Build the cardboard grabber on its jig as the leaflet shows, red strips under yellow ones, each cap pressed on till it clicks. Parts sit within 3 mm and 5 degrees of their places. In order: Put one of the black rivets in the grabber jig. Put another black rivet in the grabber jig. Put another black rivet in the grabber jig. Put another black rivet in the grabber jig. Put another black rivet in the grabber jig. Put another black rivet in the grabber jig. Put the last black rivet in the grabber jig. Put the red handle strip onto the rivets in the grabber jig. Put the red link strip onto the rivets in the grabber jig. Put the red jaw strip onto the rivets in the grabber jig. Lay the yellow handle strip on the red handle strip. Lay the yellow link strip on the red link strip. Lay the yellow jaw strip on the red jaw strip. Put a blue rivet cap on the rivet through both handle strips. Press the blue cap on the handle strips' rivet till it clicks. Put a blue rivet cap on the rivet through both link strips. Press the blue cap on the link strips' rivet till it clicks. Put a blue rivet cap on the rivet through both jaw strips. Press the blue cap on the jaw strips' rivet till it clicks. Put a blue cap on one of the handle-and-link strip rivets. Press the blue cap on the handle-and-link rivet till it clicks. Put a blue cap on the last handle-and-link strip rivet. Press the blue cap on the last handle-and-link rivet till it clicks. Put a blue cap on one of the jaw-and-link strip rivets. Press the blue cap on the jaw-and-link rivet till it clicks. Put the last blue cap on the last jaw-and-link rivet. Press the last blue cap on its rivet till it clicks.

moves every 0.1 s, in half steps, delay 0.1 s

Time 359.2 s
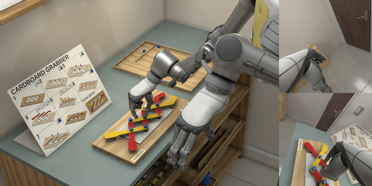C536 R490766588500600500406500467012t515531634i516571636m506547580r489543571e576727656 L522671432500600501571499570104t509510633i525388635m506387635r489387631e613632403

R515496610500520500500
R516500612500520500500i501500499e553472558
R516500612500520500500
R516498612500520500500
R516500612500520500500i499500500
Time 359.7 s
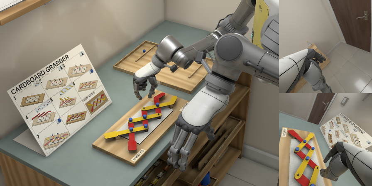C536 R494765616500600499401500484011t515531634i517570635m506547580r489543571e590720670 L522671432500600501571499570104t509510633i525388635m506387635r489387631e613632403

R518500611500520500500
R518500611500520500500
R515500610502520499500
R516500612503520501500
R516500612501518502500
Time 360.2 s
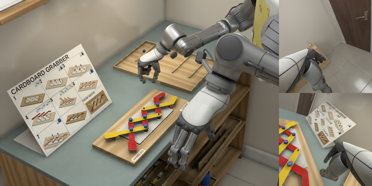C536 R498765645500600499400500501012t515531634i516571635m506547580r489543571e603712681 L522670432500600501571499570104t509510633i525388635m506387635r489387631e613632403

R517500609500518500500e534462532
R517500609500520500500e528462530
R517498609502520499500
R515498610503520501500
R515498610503520501500
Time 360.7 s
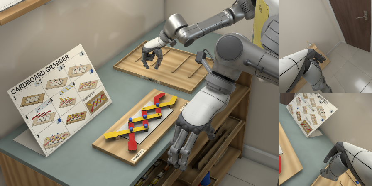C536 R502765673500600499402500518012t515531634i516571635m506547580r489543571e612703688 L522670433500600501571499570104t509510633i525388635m506387635r489387631e613632403

R517500609500520500500
R517498609500520500500
R516498612500520500500
R516500612503520501500
R515500610503520501500
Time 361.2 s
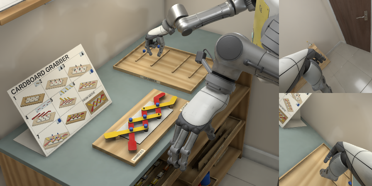C536 R506765702500600499406500535012t515531634i516571635m506547580r489543571e616695693 L522670433500600501571499570104t509510633i525388635m506387635r489387631e613632403

R517498609503520501500
R516496608500520500500
R516498608500520500500e487476514
R515498610502520499500
R517500609503520501500
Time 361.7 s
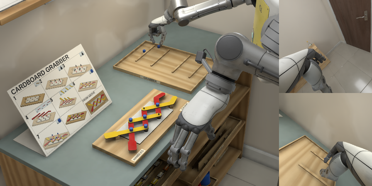C536 R510765730500600499414500551012t515531634i516571635m506547580r489543571e615690696 L522670433500600501571499570104t509510633i525388635m506387635r489387631e613632403

R516504608503518501500
R515520597502518499500
R511538581502518499500
R508554552502516499500
R505558529503512501500
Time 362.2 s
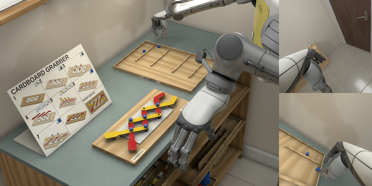C536 R513770755500600499424501565012t515531634i516571635m506547580r489543571e606689697 L522670433500600500571500570104t509510633i525388635m506387635r489387631e613632403

R503550510
R501538502
R502520499
hold
R501498497
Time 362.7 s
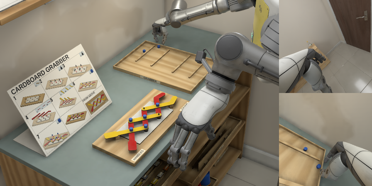C536 R514780758500600499426500568012t515531634i516571635m506547580r489543571e599696693 L522670433500600500571500570104t509510633i525388635m506387635r489387631e613632403

R501498497500502500500
hold
R502498499i501500500
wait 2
R503498496i499500500
hold
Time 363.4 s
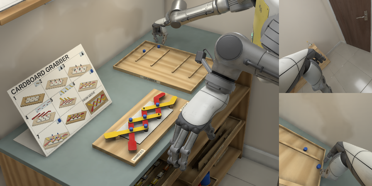C536 R514781758500600500427500568011t515531634i518570635m506547580r489543571e599697693 L522670433500600500571500570104t509510633i525388635m506387635r489387631e613632403

hold
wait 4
R506496483493500492500
R511496471487500484500
R510500476489500488500
R503508489
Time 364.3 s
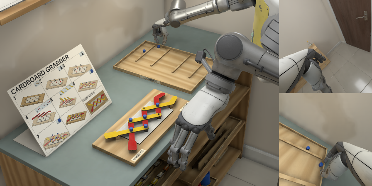C536 R515780755505600495427507568012t515531634i517571635m506547580r489543571e599695694 L522670433500600500571500570104t509510633i525388635m506387635r489387631e613632403

R503510496
hold
R504500495
R509500491
R509500488
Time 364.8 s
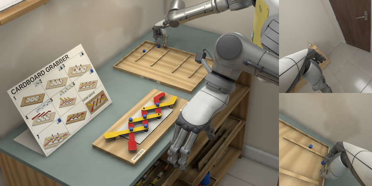C536 R515782753507600493427510568011t515531634i517570635m506547580r489543571e598695694 L522670433500600500571500570104t509510633i525388635m506387635r489387631e613632403

R508500486
R507500487
R508500489i499500500
R505494493
R503488496
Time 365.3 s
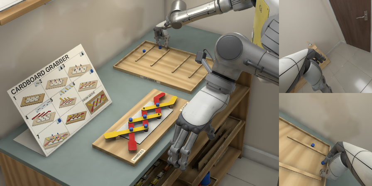C536 R517782750507600493427509568011t515531634i517570635m506547580r489543571e602696694 L522670433500600500571499570104t509510633i525388635m506387635r489387631e613632403

R502480499
R503478501
R497484511506498506500
R493494520511500512500
R493506520511500512500
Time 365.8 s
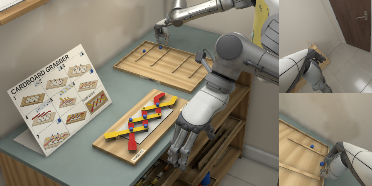C536 R517779750506600494427509568011t515531634i516571635m506547580r489543571e604694695 L522670433500600500571500570104t509510633i525388635m506387635r489387631e613632403

R494512515i501500500
R497510506504500503500
hold
hold
Ri499500500
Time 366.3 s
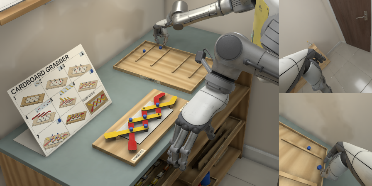C536 R515781754500600500427500568011t515531634i517571635m506547580r489543571e603698692 L522670433500600500571499570104t509510633i525388635m506387635r489387631e613632403

hold
hold
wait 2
R499508494t500501500i500499500
R499516489498500501500t500504499i500496499m500500498r500500498
R499520489t500501500i500499500m501500500r501500500
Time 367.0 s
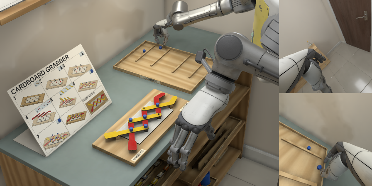C536 R515781754500600500427500568011t515531634i517571635m506547580r489543571e602698692 L522670433500600500571500570104t509510633i525388635m506387635r489387631e613632403

R500516496t500499500m500500501r500500501
R500510500r500500501
R502506499
hold
hold
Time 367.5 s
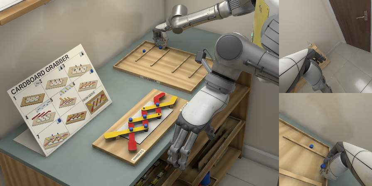C536 R514785753500600499427500568011t515531634i517570635m506547580r489543571e601700691 L522670433500600500571500570104t509510633i525388635m506387635r489387631e613632403

R502498499
Ri499500500
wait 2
Rt500503500i500497500
Rt501504500i501495500
hold
Rt501503500i501495500
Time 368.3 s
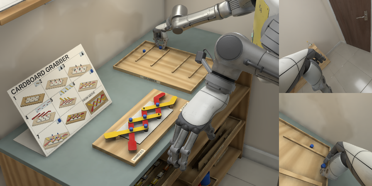C536 R515785753500600499427500568007t516534634i517567636m506547580r489543571e601701690 L522670433500600500571500570104t509510633i525388635m506387635r489387631e613632403

Rt500503500i500495500
Ri500495500
Rt499500500i500498499
Rt500505499i501495498m500500498r500500499
Rt500508498i501492497m500500496r500500497
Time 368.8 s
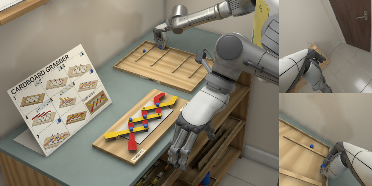C536 R515785753500600500427500568004t516535634i517563636m506547580r489543571e601700690 L522670433500600500571499570104t509510633i525388635m506387635r489387631e613632403

Rt501509498i501493498
Rt501509498i501492498m500500497r500500497
Rt500509498m500500497r500500497
Rt500509497m500500497r500500497
Rt500508497m500500497r500500497
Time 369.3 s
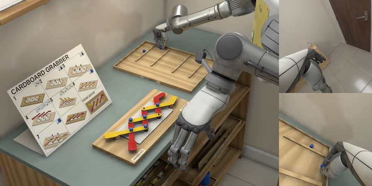C536 R515785753500600499427500568002t516536634i517562636m507547575r489543567e601700690 L522670433500600500571500570104t509510633i525388635m506387635r489387631e613632403

Rt500508497m500500497r500501497
R502488499t500507498i501493498m500500497r500501497
R502468499t500506499i501494498m500500497
R502444495500494500500t500505499i501495498m500501497r500501499
R500422488500484500500t500505499m500501499e535442535
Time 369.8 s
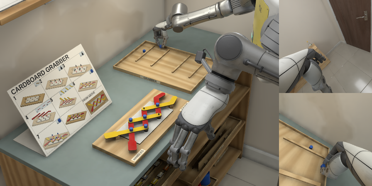C536 R514782753500600500426500568003t516536634i517562636m507547571r489544563e602699691 L522670433500600500571500570104t509510633i525388635m506387635r489387631e613632403

R498420467500478500500t500505499i501496499e541434537
R493428438500474500500t500505499m500500501r500500501
R489450410498470501500t500505499i500496499m500499502
R486472396498470501500t500505499
R485490390498470501500t500505499r500500501
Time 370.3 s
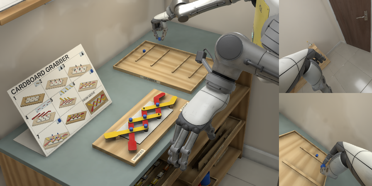C536 R512765739500600500414499551003t516536634i517563636m507548571r489545563e612687698 L522670433500600500571500570104t509510633i525388635m506387635r489387631e613632403

R484498388498470501500
R486500389497470499500t500505499r500500501
R486500389497470499500t500504499m500500501
R485498390500470500500t500504499
R485500387500472500500
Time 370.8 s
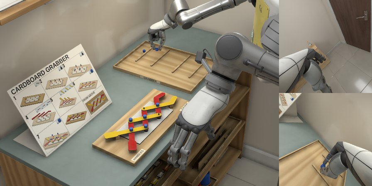C536 R508765711500600500404500527003t516536635i517563636m507547573r489545564e616687697 L522670433500600500571500570104t509510633i525388635m506387635r489387631e613632403

R484498388498472501500
R484498388497470499500
R485498390498470501500t500505499
R487500390498470501500t500505499
R486500389497472499500t500505499
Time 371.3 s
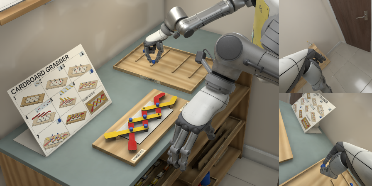C536 R503765682500600500400500501003t516536635i517563636m507547573r489545564e613691696 L522670433500600500571499570104t509510633i525388635m506387635r489387631e613632403

R485498390497470499500t500505498
R485498390498470501500t500505498
R486498391500472500500t500504499
R486498391500472500500t500504499
R486498391498470501500
